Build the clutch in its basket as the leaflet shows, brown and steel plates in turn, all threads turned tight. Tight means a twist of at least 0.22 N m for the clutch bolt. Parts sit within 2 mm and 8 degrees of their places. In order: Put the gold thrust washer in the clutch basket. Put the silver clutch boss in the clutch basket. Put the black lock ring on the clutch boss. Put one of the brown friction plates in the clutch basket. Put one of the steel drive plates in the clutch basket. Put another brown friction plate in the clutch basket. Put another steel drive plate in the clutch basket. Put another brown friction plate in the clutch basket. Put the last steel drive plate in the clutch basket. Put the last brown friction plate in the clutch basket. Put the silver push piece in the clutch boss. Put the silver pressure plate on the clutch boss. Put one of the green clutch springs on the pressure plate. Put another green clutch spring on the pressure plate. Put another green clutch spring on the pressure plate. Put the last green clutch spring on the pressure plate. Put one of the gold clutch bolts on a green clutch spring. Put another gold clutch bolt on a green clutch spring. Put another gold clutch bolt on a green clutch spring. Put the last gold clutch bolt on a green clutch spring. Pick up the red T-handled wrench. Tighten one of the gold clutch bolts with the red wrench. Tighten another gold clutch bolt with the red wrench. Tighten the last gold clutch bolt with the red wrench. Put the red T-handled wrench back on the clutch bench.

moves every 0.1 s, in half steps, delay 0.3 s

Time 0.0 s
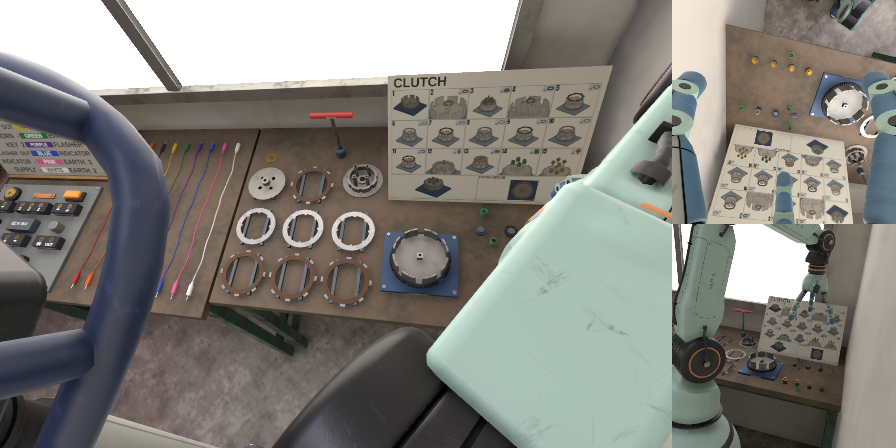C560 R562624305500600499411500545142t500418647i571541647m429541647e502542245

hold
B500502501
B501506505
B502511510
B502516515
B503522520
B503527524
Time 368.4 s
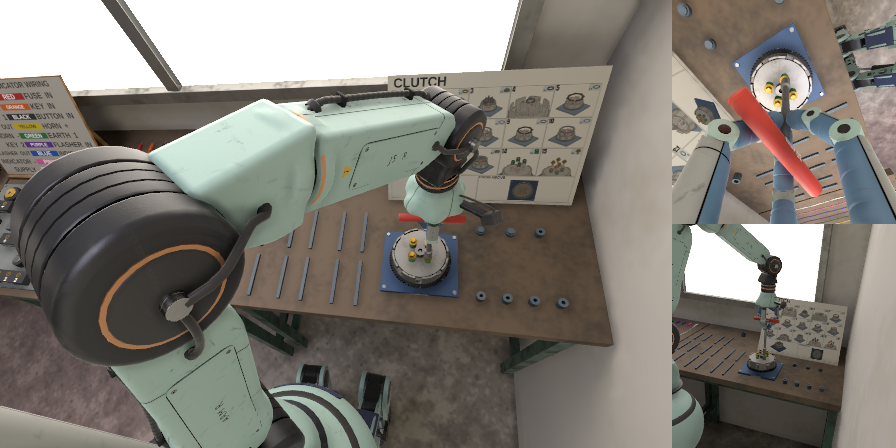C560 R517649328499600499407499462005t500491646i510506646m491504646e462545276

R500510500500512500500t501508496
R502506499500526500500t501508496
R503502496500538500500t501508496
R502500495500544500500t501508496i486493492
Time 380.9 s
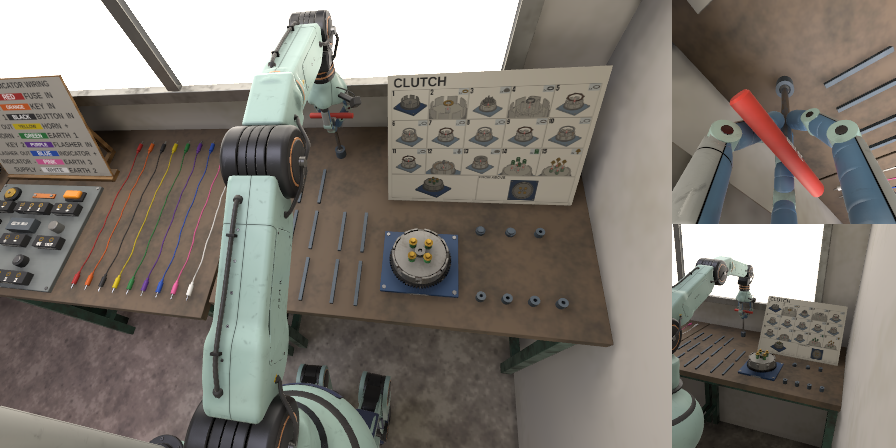C560 R470672419500600499406499467006t500491646i510506647m489506646e458598334

Rt500472500i523513499m477513500
Ri518510500m483509500
Rt500490500m492504500
hold
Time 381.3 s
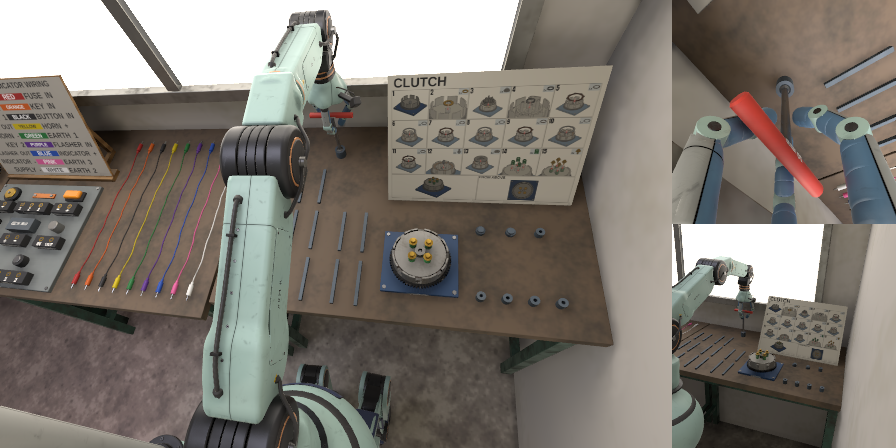C560 R470672419500600499406499467026t500479646i518511646m481511646e458598334

hold
hold
hold
hold
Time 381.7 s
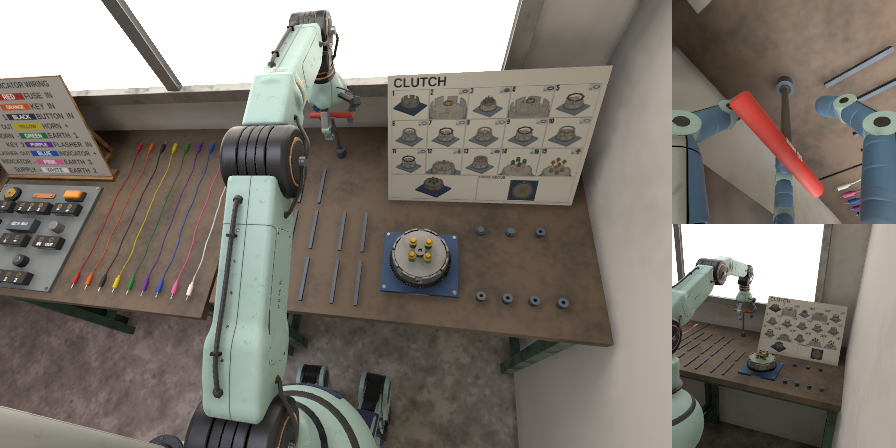C560 R470672419500600499406499467065t500459646i535521646m465520646e458598334

R497500499
hold
R498494501
R500486500
R500472500
R500458500
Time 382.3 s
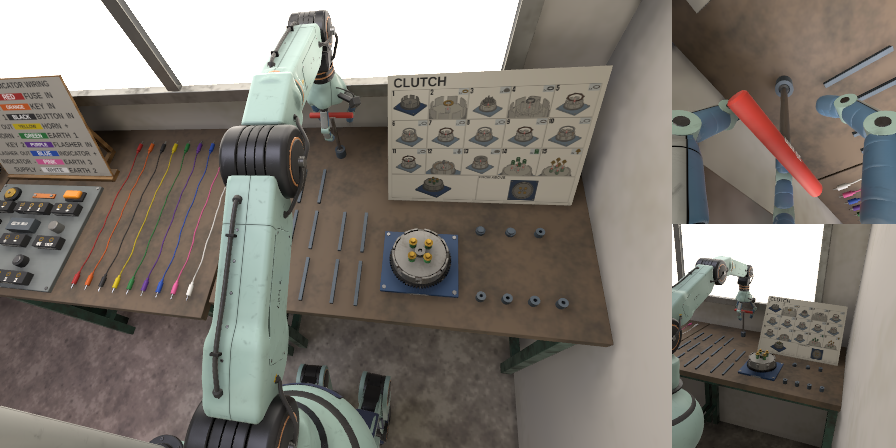C560 R470672419500600499406499467066t500459647i535521646m465520646e458598334

R500448500
R500438500
R499432498500498500500
R498428496
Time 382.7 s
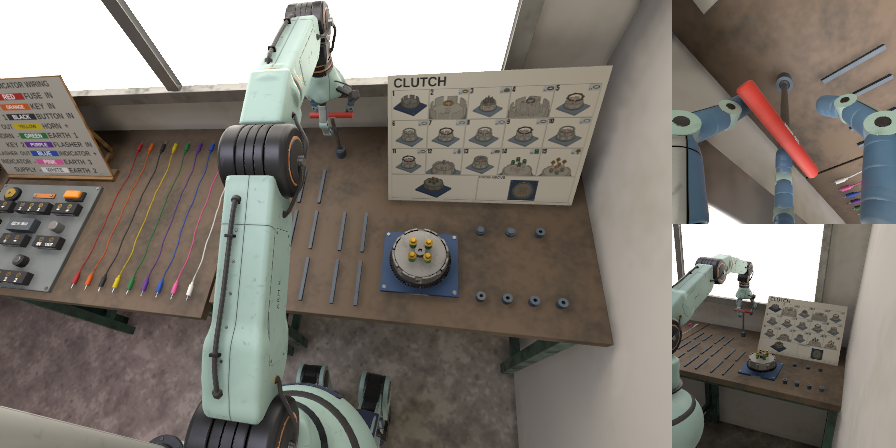C560 R470666419500600499406499467066t500459647i535521646m465520646e458597333

R497426486500500500500
R496430472
R494434455
R492446440
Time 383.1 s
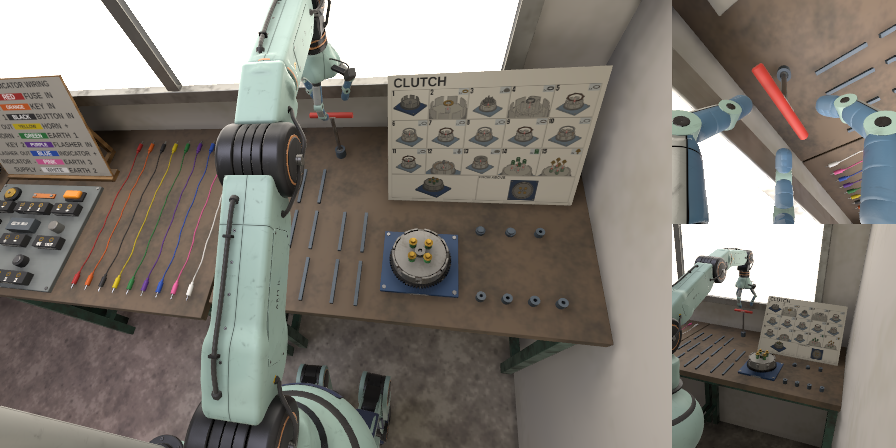C560 R469651419500600500406500466066t500459647i535521646m465520646e458596333

R491458434
R490468437
R492478448
R494488464
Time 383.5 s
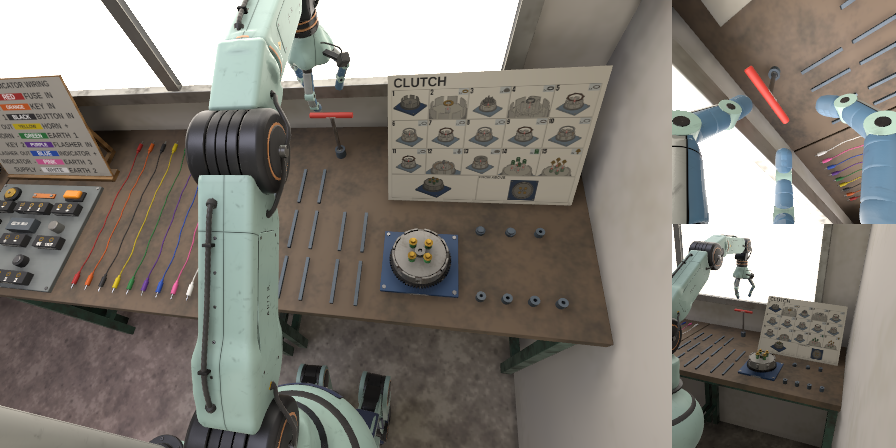C560 R468638410500600500406500467066t500459647i535521646m465520646e457579324

R497496481
hold
hold
hold
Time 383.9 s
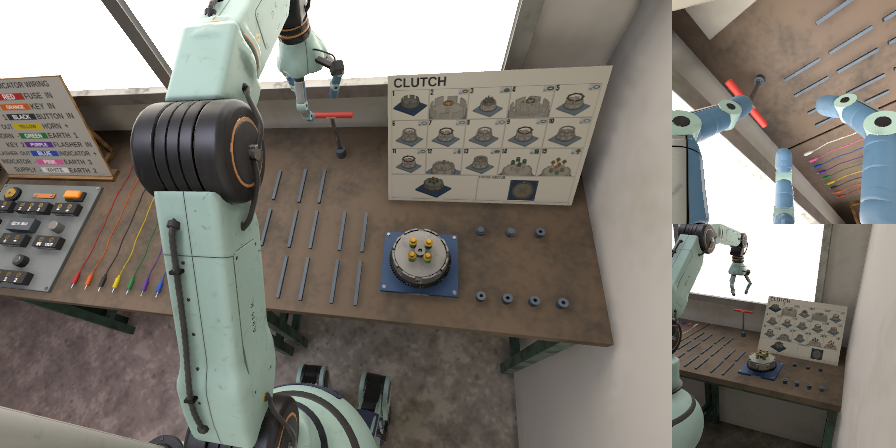C560 R467633398500600500406500467066t500459647i535521646m465520646e455566312

hold
hold
hold
hold
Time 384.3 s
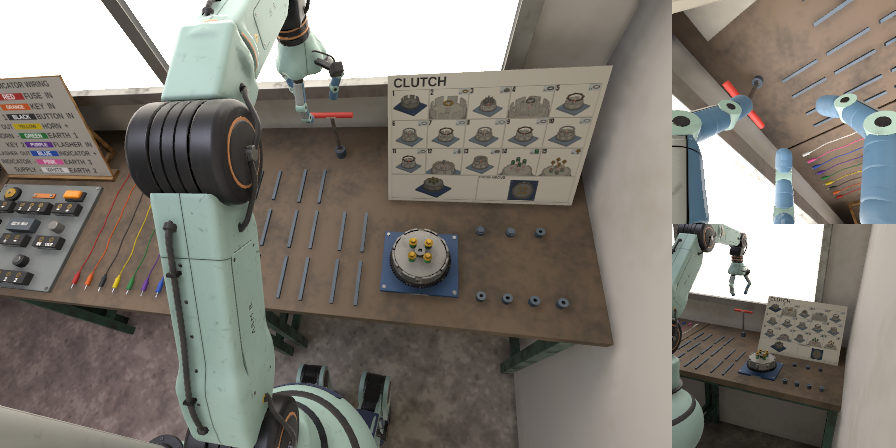C560 R466633398500600500406500467066t500459647i535521646m465520646e455565312

hold
hold
hold
hold
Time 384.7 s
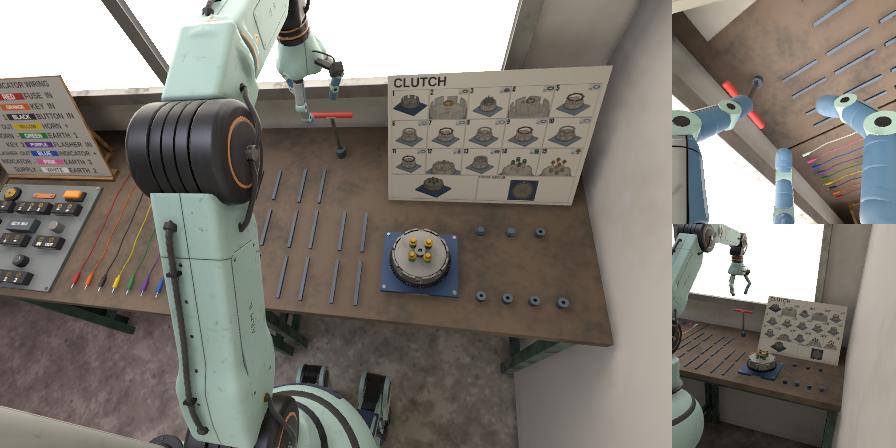C560 R466633398500600499406500467066t500459647i535521646m465520646e455565312

hold
hold
hold
hold
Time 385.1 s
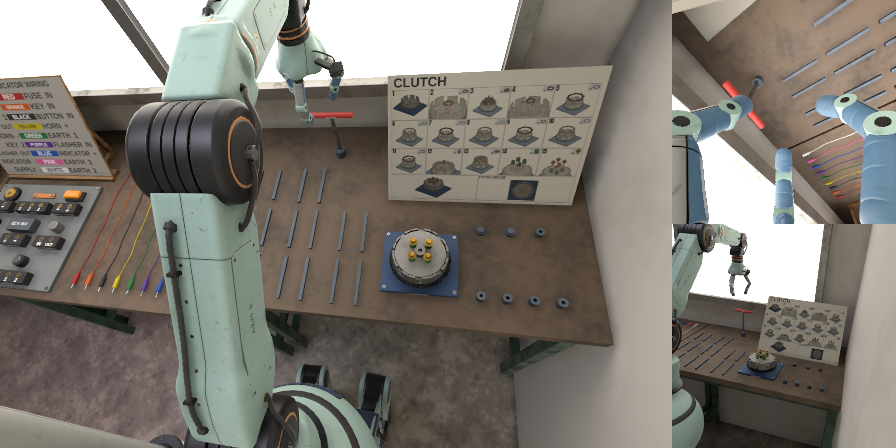C560 R466633398500600499406500467066t500459647i535521646m465520646e455565312

done
